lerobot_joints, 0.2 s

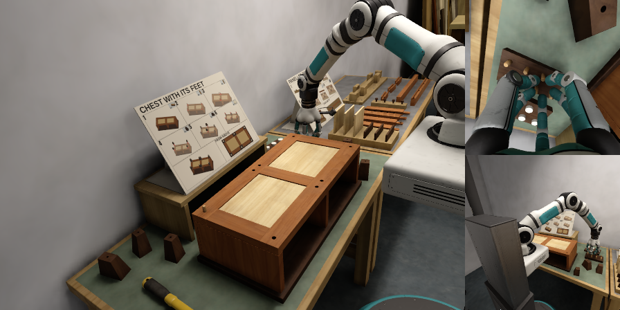R joints 26 60 74 0 46 -93, 639 -281 821, 0 0 -100, 40 92 0, 27, tips 0 -21 146, 20 -6 146, 12 18 147, -13 17 146, -20 -7 146. Torso joints 714. Base. Camera -43 878 1457, 63 -63 -46, -74 -66 -11
{"j1.pos": 26.0, "j2.pos": 59.5, "j3.pos": 74.4, "j4.pos": 0.2, "j5.pos": 46.0, "j6.pos": -92.6, "grip.pos": 17, "thumb_x.pos": 0.0, "thumb_y.pos": -21.1, "thumb_z.pos": 146.1, "index_x.pos": 20.3, "index_y.pos": -6.5, "index_z.pos": 146.2, "middle_x.pos": 12.2, "middle_y.pos": 17.7, "middle_z.pos": 146.5, "ring_x.pos": -12.9, "ring_y.pos": 17.2, "ring_z.pos": 146.3, "little_x.pos": -20.2, "little_y.pos": -6.6, "little_z.pos": 146.4, "t1.pos": 714.4, "forward.pos": 0.0, "left.pos": 0.0, "turn_left.pos": 0.0}

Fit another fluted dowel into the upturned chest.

{"j1.pos": 26.0, "j2.pos": 59.7, "j3.pos": 74.6, "j4.pos": 0.2, "j5.pos": 45.6, "j6.pos": -92.6, "grip.pos": 17, "thumb_x.pos": 0.0, "thumb_y.pos": -21.2, "thumb_z.pos": 146.1, "index_x.pos": 20.4, "index_y.pos": -6.4, "index_z.pos": 146.1, "middle_x.pos": 12.2, "middle_y.pos": 17.8, "middle_z.pos": 146.6, "ring_x.pos": -13.1, "ring_y.pos": 17.2, "ring_z.pos": 146.2, "little_x.pos": -20.1, "little_y.pos": -7.1, "little_z.pos": 146.3, "t1.pos": 714.4, "forward.pos": 0.0, "left.pos": 0.0, "turn_left.pos": 0.0}
